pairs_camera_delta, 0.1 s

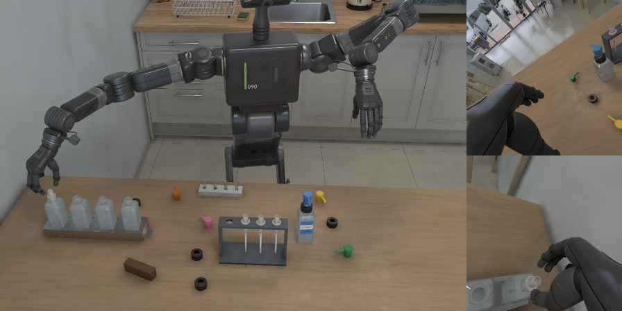R -595 100 1543, 3 82 56, -66 44 -61, 36, tips 15 21 125, 24 72 126, 7 72 125, -10 40 66, -21 39 59. L 414 -101 1565, 2 82 58, -8 -57 82, 96, tips 15 12 123, 21 -106 124, 4 -106 125, -13 -107 122, -28 -104 102. Base. Camera 2014, -2 -82 -57

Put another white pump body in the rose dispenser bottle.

R: position x=+22 y=-16 z=-17 rotation rx=+0.1 ry=-0.4 rz=-0.3 thumb thumb_x=+0 thumb_y=+0 thumb_z=+0 index index_x=+0 index_y=+0 index_z=+0 middle middle_x=+0 middle_y=+0 middle_z=+0 ring ring_x=+0 ring_y=+0 ring_z=+0 little little_x=+0 little_y=+0 little_z=+0 | L: position x=+0 y=+0 z=+0 | base forward=+0 left=+0 turn_left=+0.0
